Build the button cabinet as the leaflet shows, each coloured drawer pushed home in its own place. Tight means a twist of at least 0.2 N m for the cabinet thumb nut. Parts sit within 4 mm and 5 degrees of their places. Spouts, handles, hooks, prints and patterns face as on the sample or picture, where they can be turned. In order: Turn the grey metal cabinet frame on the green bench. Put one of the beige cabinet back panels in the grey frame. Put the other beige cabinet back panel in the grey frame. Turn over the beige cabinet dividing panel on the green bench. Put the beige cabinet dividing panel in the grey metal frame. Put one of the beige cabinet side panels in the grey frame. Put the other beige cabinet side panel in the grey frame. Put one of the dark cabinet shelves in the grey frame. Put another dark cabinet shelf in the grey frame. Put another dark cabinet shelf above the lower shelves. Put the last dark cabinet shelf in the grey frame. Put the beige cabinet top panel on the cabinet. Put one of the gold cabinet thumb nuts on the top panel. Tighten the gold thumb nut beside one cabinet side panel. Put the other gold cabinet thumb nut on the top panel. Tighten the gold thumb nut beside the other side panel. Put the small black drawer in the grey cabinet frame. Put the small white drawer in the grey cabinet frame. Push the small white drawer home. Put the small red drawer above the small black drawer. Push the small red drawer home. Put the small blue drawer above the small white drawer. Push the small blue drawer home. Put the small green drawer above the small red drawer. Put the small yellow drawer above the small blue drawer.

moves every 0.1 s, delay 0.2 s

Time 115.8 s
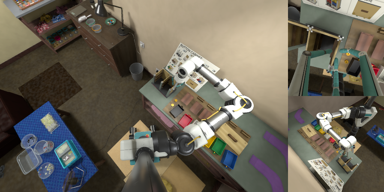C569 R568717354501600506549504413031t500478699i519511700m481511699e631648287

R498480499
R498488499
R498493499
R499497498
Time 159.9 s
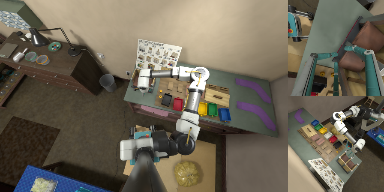C570 R505743350506598519531480593042t500501697i535520699m465521700e584642327

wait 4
R499498491
R501496482500503501500
R516494472500514503500
R534493464499527506500e538500483
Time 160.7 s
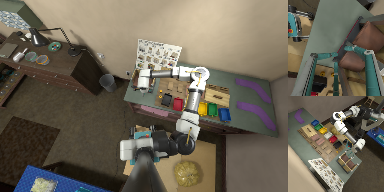C570 R505743349506598519531480593042t500501697i535520699m465521700e584641327

R550493459498538508500e554502474
R559493457497544509500e562504465
R562495460496547508500
R563495468496548508500
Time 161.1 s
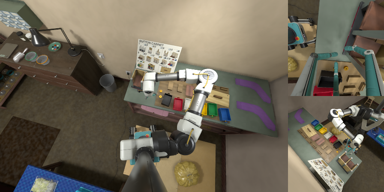C570 R516740338505598517558483580042t500501697i535520699m465521700e594640323

R564498480496549507500
R566500493496549506500
R567503510496549505500e549513447
R567505525495549504500
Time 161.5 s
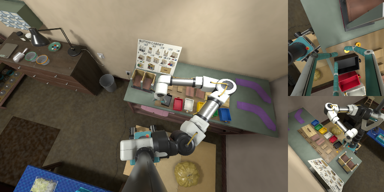C570 R536739329503599511591493540042t500501697i535520699m465521700e616642307

R568506537495549504500
R568506545495549503500
R569506547496549502500
R568504546496549501500
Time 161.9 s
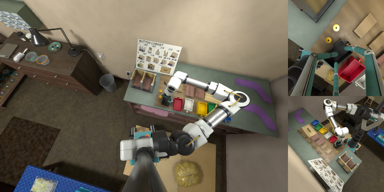C570 R557740337501600504599499487042t500501697i535520699m465521700e631647290

R567503543496549501500e502503497
R567501540495549500500
R567501537495549499500
R566500535495549498500
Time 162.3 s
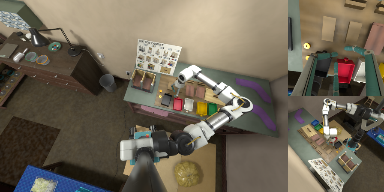C570 R578742351500600498578499438042t500501697i535520699m465521700e635650283

R565499533494549497500
R565499532494549497500
R564498532494549496500
R562500530494547495500
